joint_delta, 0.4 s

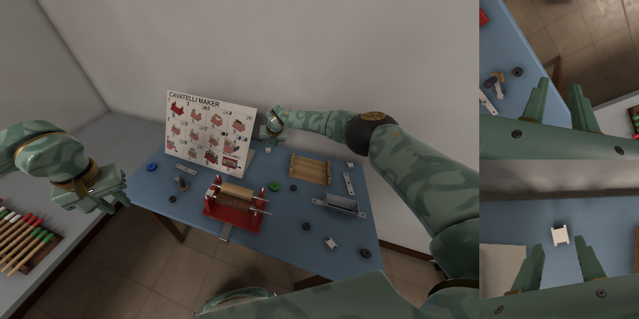R joints 86 24 -106 50 -119 63 37, 676 -265 66, 33 -10 -94, -32 -95 -2, 40. L joints 122 58 -126 125 -111 83 -122, 393 260 195, 1 -2 -100, -33 95 -2, 28. Torso joints 332. Base. Camera 146 -15 587, 66 -13 -74, -19 -98 0

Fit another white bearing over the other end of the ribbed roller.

R469474510440511473479500 L500498499497500501498500 B500500500
